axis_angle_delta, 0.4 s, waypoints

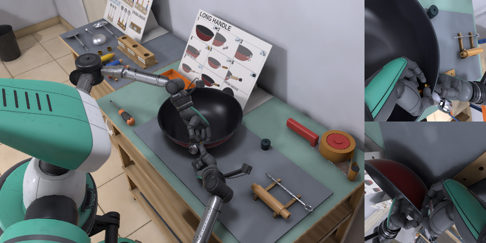R 485 219 84, -31 91 28, 14 33 -93, 0, tips 18 36 107, 20 55 108, 6 45 63, -10 43 56, -22 41 51. L 486 224 83, -12 -92 -38, -69 -20 70, 5, tips 19 -32 107, 18 -60 108, 7 -44 68, -10 -41 59, -22 -40 53. Base. Camera 425 -585 952, 1 73 -68, 99 -9 -8

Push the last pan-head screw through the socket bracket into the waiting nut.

right position: 0.0 0.0 0.0; gripper: 0.0; thumb: 0.1 0.7 -0.4; index: 0.0 -0.9 -0.6; middle: 0.0 0.0 0.1; ring: 0.0 0.0 0.0; little: 0.1 0.0 0.1
left position: -0.1 0.0 0.1; rotation: 0.11 0.92 0.38 46.1; gripper: 0.4; thumb: -0.1 -0.1 0.0; index: 0.0 0.0 0.0; middle: -0.1 0.0 0.6; ring: 0.0 0.1 0.7; little: 0.1 0.3 0.5
base: 0.0 0.0 0.0
